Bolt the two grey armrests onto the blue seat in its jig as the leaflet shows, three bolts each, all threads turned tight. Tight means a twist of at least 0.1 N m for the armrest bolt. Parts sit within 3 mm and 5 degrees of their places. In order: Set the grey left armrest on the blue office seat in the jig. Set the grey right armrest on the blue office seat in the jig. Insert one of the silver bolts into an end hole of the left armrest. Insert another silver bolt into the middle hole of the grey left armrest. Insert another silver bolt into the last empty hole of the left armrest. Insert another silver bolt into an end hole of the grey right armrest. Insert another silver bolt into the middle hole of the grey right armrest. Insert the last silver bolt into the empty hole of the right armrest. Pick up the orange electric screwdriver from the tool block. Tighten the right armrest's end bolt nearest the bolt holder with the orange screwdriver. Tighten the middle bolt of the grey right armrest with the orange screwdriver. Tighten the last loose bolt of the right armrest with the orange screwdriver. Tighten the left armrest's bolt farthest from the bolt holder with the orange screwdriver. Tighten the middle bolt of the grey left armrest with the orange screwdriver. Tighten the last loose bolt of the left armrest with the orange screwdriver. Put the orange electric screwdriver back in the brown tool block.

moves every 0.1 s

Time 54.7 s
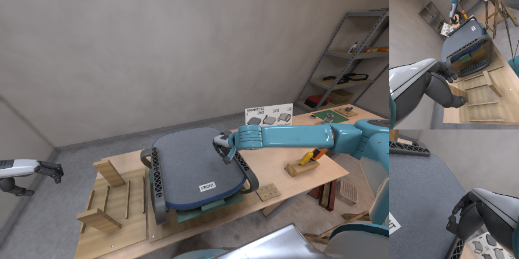C542 R526621340506600504449500586000t517535607i519556608m507544567e608559303 L381604296500600500424500434050t515486624i521421625m504421625e367551212 E483541

R450499480497492504500
R451500478498493504500
R451501476499493504500
R452501474499493503500e462512518
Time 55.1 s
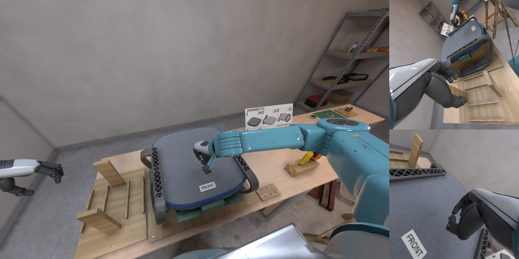C542 R507621332501600501441500581000t517535607i519556608m507544567e594564312 L381604296500600500424500434050t515486624i521421625m504421625e367551212 E483541

R453501472499493502500e458510517
R454501471499494501500e455512514
R455502470500494500500e453513511
R455502469500494500500e451512508
